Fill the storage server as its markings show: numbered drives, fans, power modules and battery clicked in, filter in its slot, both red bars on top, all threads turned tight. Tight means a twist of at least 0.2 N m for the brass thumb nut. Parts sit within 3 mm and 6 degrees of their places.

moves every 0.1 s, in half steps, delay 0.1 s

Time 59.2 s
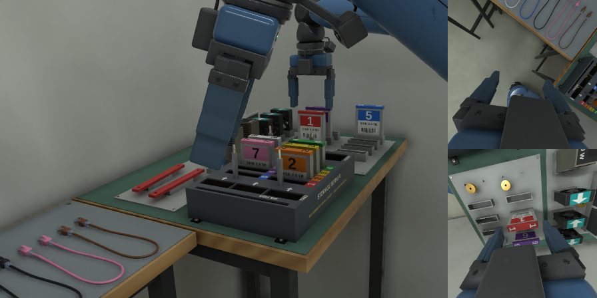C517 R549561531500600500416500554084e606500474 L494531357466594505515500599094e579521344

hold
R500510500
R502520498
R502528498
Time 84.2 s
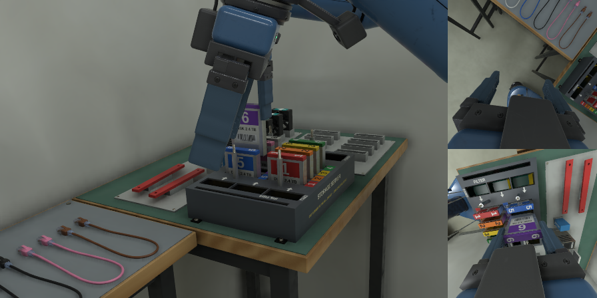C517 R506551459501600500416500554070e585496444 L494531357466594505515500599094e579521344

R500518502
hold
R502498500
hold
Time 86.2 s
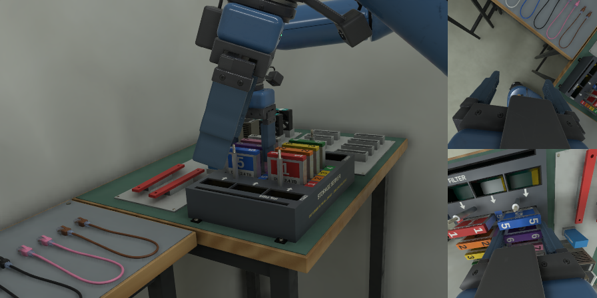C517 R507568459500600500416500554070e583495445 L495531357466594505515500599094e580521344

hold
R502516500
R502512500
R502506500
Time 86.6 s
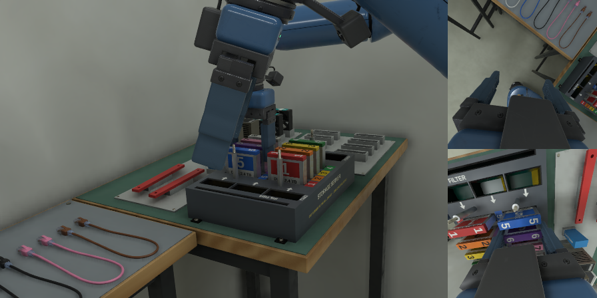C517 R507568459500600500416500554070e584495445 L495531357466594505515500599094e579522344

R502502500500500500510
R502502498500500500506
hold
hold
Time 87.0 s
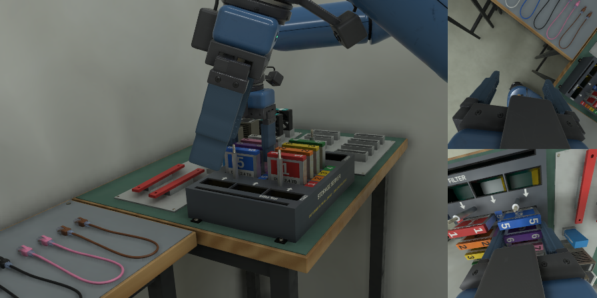C517 R507568459500600499416500554080e584496444 L494531357466594505515500599094e579522344

R500496500
R500484500
R502468502500502500500
R506440506500508500500
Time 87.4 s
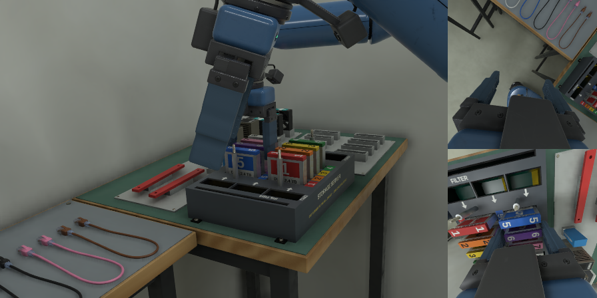C517 R507565459500600500416500555076e585497444 L494531357466594505515500599094e579521344

R510420514500518498463
R522428534498542496500
R534448552498566494500
R540472562498578492500
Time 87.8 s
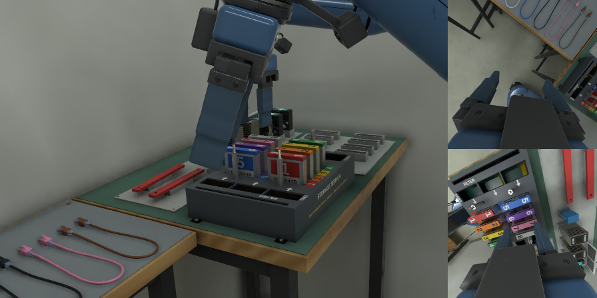C517 R511550466501600499437502577039e588498447 L494531357466594505515500599094e579521344

R540488562498580490500
R540500562500580490500
R540504562500578490500
R540506562502578490500
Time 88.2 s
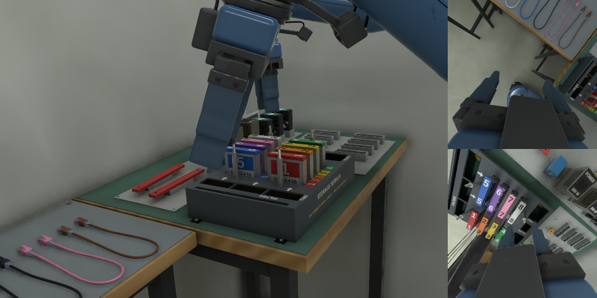C517 R520549480507600495493505600039e590499454 L494531357466594505515500599094e579521344

R540506560504578490500
R536506554504572490500
R532508548504562492500
R520508534502542494500
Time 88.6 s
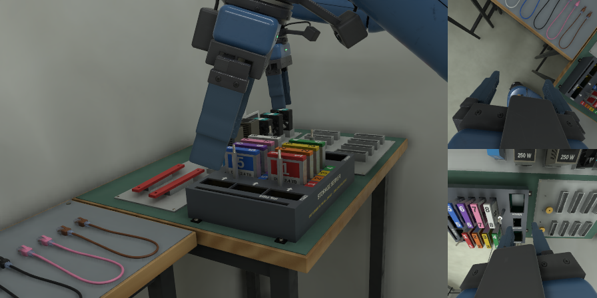C517 R528551492510599493546502589039e593499460 L494531357466594505515500599094e579521344

R510510516502522496500
R504504504502508498500
R502502500500502500500
hold
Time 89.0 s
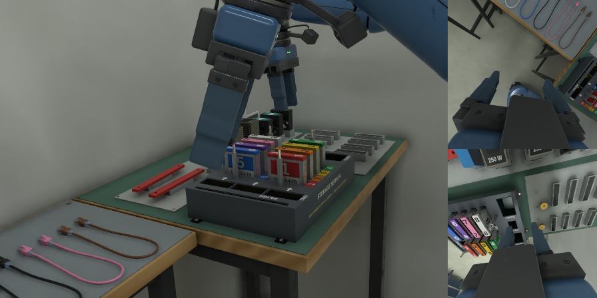C517 R529552494511599492555500584039e593499461 L494531357466594505515500599094e579521344

hold
hold
B503497500
B509491500
B516484500
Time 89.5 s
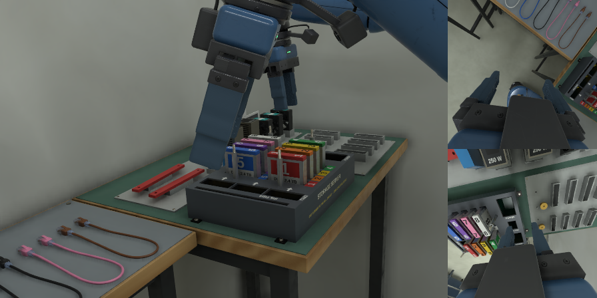C517 R529551495511599493555500584039e593499463 L494531358466594505515500599094e579521346

B521479500
B525474500
B529471500
B531469500
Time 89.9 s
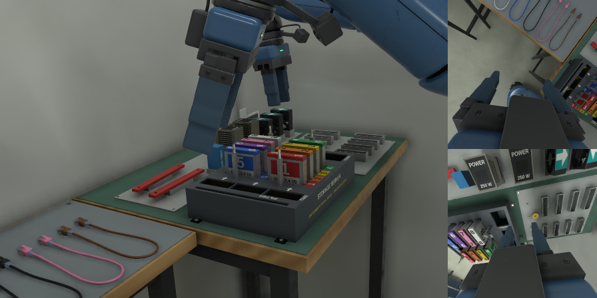C517 R526552511511599492554500584039e590499478 L491531374466594505515500599094e576521361

B531469500
B531469501
B529471501
R500498498 B526474500
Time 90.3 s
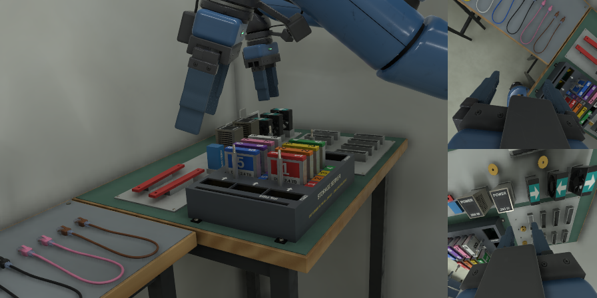C517 R521552530511599492554500584039e585499497 L487531393466594505515500599094e572521380

B521479500
B516484500
B510489500
hold
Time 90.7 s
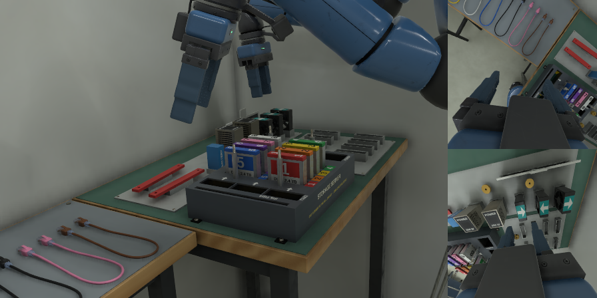C517 R519552541511599492554501584039e583499508 L484531404466594505515501599094e569521390

hold
hold
hold
hold
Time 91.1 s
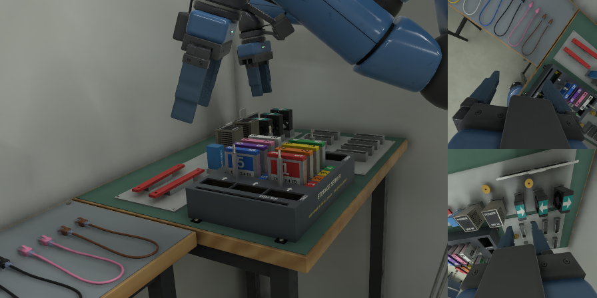C517 R519551540511599492554500584039e583499508 L485531402466594505515500599094e570521390

hold
hold
hold
hold
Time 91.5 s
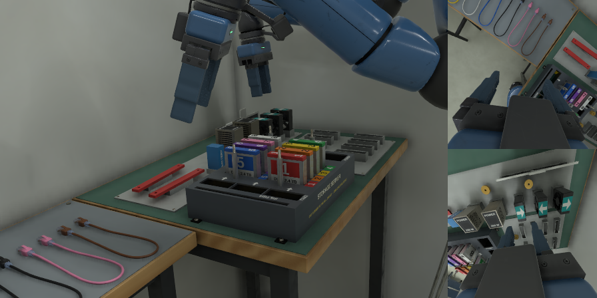C517 R519552541511599492554501584039e583499508 L485531404466594505515500599094e570521390

hold
R500514498
R496534500
R494556500
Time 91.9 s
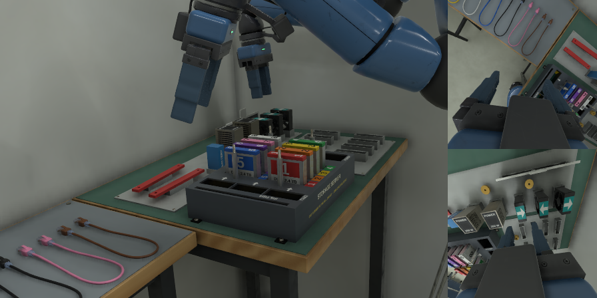C517 R519556540511599492554500584039e583498508 L485531403466594505515500599094e570521390

R492570502
R494564500
R498550498
R500538498
